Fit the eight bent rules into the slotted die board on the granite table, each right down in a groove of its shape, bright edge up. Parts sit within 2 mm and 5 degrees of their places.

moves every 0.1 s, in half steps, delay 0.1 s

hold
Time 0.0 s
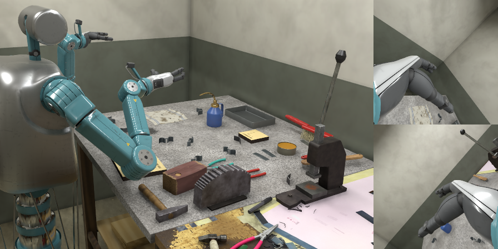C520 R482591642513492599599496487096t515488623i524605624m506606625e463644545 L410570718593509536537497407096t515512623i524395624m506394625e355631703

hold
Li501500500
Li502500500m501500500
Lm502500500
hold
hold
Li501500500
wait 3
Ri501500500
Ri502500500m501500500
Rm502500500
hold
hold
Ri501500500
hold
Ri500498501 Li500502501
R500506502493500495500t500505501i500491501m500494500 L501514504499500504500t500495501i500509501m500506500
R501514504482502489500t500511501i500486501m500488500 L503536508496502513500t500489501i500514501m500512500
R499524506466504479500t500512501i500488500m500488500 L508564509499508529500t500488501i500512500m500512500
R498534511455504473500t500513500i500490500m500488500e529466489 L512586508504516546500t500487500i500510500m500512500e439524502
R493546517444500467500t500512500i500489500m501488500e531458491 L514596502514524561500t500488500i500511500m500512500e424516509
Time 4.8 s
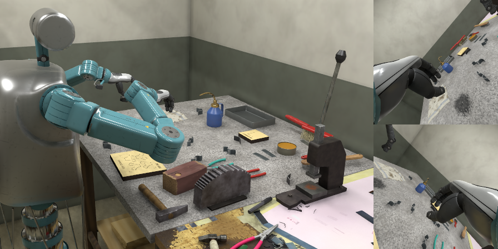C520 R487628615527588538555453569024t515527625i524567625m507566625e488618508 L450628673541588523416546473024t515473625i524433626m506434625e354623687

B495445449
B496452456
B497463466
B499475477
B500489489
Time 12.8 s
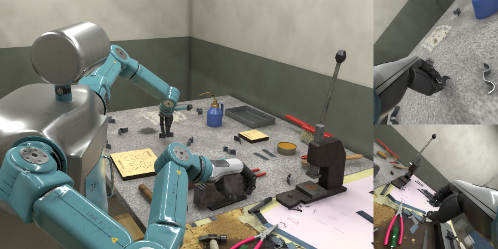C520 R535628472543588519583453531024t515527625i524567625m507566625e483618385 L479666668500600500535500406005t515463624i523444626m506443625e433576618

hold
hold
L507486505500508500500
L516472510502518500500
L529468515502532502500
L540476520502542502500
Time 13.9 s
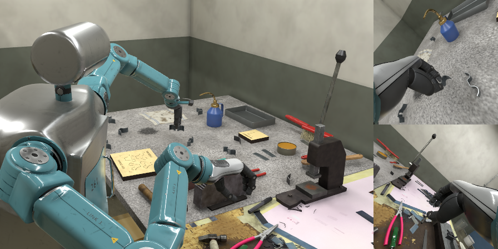C520 R535628472543588519583453531024t515527625i524567625m507566625e483618385 L493659675499600502481502402005t515463624i523444626m506443625e433577618

L541494517502554502500
L539494516502556502500
L536496512500556502500
L536496508501554504500
L531496505501554506500
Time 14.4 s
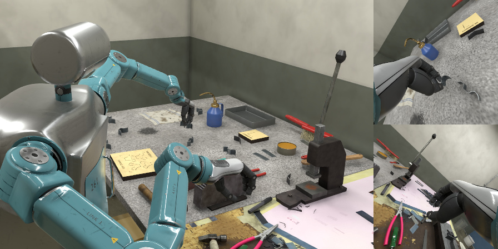C520 R535628472543588519583453531024t515527625i524567625m507566625e483618385 L503657679498600504437502422004t515463624i523445626m506443625e434585619

L526496500501556506500
L521498492499556504500t500493498
L511498482497556507500
L499498470497554509500
L479498449495550509500
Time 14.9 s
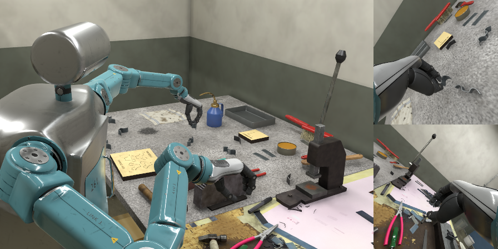C520 R535628472543588519583453531024t515527625i524567625m507566625e483618385 L509657677495600504408497461005t515464624i523445625m506443625e437594619

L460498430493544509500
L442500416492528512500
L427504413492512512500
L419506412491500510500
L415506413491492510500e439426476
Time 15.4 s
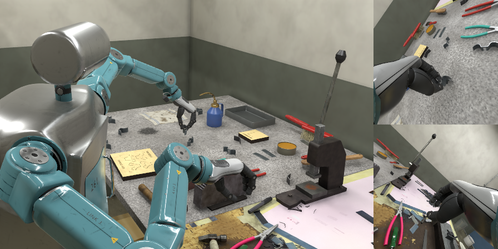C520 R535628472543588519583453531024t515527625i524567625m507566625e483618385 L495657658488599501402488487004t515464624i523445625m506443625e426571617

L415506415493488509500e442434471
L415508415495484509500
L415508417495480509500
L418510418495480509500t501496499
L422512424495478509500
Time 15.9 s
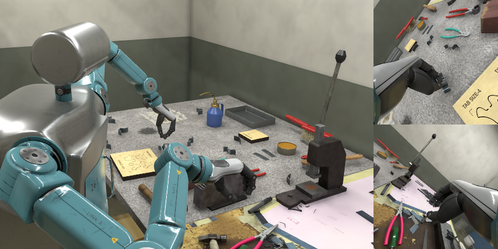C520 R535628472543588519583453531024t515527625i524567625m507566625e483618385 L473658636481598495405480474000t515458623i523447625m506447624e416553608

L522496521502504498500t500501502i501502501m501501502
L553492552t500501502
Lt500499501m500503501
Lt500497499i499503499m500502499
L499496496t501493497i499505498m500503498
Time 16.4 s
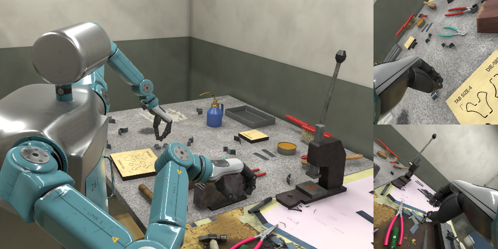C520 R535628472543588519583453531024t515527625i524567625m507566625e483618385 L474659637481598495405481474000t515459625i524449626m506448625e416555609

Lt501492497i499505498m500503498
L500486502t500495498i499502499m500501499
L500460500t500504500i500493501m500494500e489478486
L498428498502502498500t500513501i500487501m500489501e471468472
L495404497504504497500t500515501i501485501m500489501e453462461
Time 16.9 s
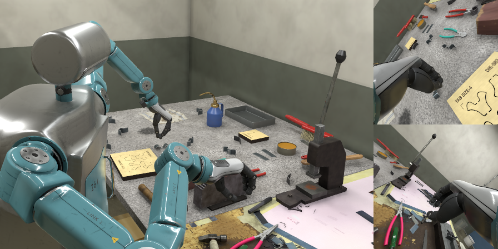C520 R535628472543588519583453531024t515527625i524567625m507566625e483618385 L474653636481598496405481474000t515459624i524446626m507446624e413551606

L492390491514506489500i500490500m500490501e430460447
L488384486529510481500t500505500e419456430
L497406484533508478500e439462435
L517444491525502480500e474478464
L534472498517498483500e492494489
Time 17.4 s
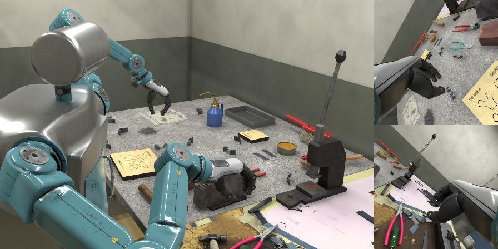C520 R535628472543588519583453531024t515527625i524567625m507566625e483618385 L473627634495599516402499478024t515473624i524434626m507434626e399542592

L541480501515498483500e498502500
L546482498513496482500e505504507
L563492502503492483500e511526533
L583502509497486484500e516554560
L598508518493482485500e533570574
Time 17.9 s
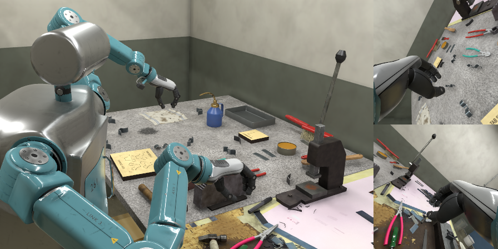C520 R535628472543588519583453531024t515527625i524567625m507566625e483618385 L487623634508597525405515474024t515473624i524434626m507433626e401547598

L611510522488478488500e563572575
L621518522483474493500
L628526523482472499500
L613530524484474501500
L584530518486480502500
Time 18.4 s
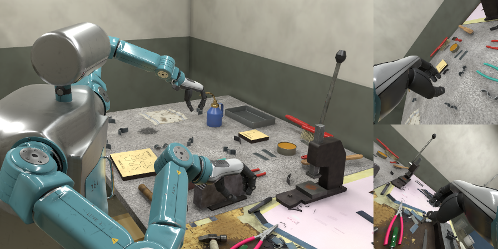C520 R535628472543588519583453531024t515527625i524567625m507566625e483618385 L517627639510599514413516452024t515473624i524434626m507433626e423567615

L561526512490486502500
L554522509492488503500
L553524514494486503500
L554540517493486505500e578668493
L558554517491484506500e594646470
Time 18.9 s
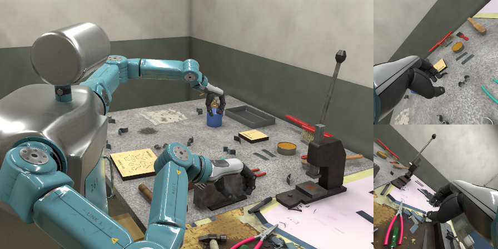C520 R535628472543588519583453531024t515527625i524567625m507566625e483618385 L533634643506600506421508440024t515473624i524434626m507433626e440599619

L566558507491486508500e604598456
L553576503495490507500e581564460
L539592504497494505500
L521586505500496502500
L509566503
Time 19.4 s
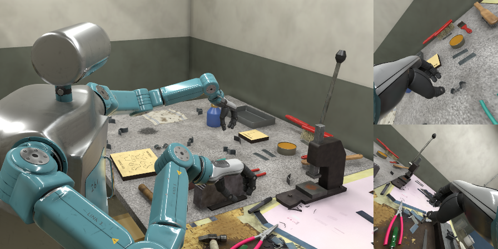C520 R535628472543588519583453531024t515527625i524567625m507566625e483618385 L545654644500600499427499432024t515473624i524434626m507433626e458617609

L502536500
L500512500
hold
hold
L500500500
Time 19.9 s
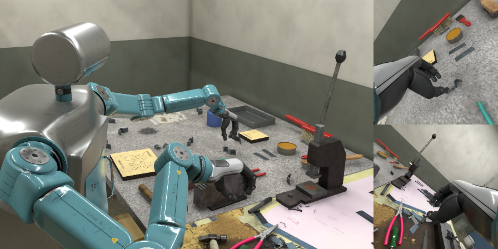C520 R535628472543588519583453531024t515527625i524567625m507566625e483618385 L546660644500600500427500432024t515473624i524434626m507433626e458618609

L501508496
L506520487500498500500
L509534480
L509542482
L504544489
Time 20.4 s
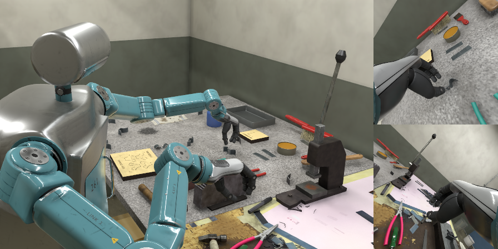C520 R535628472543588519583453531024t515527625i524567625m507566625e483618385 L547666641500600500428500431024t515473624i524434626m507433626e458621607

L501536496
L500524498t500494500i500507500m500506500
L500510500
Lt500495500i500507500m500506500
Lt500495500i500507499m500506499
